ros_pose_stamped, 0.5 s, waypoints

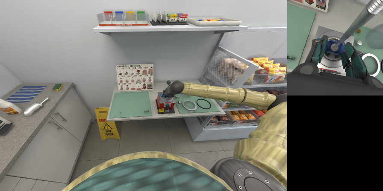R 688 -378 179, 59 -12 -80, -20 -98 0, 49. Base. Head -14 44. Camera 130 -21 762, 70 -17 -70, -24 -97 0
pose: {position: {x: 0.6879, y: -0.3781, z: 0.1795}, orientation: {x: 0.943, y: -0.097, z: 0.317, w: 0.033}}
gripper: {position: 0.0488}
base: {forward: 0.0000, left: 0.0000, turn_left: 0.000}
head: {pan: -0.242, tilt: 0.768}

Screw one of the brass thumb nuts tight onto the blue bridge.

pose: {position: {x: 0.6493, y: -0.3742, z: 0.2271}, orientation: {x: 0.944, y: -0.105, z: 0.312, w: 0.030}}
gripper: {position: 0.0367}
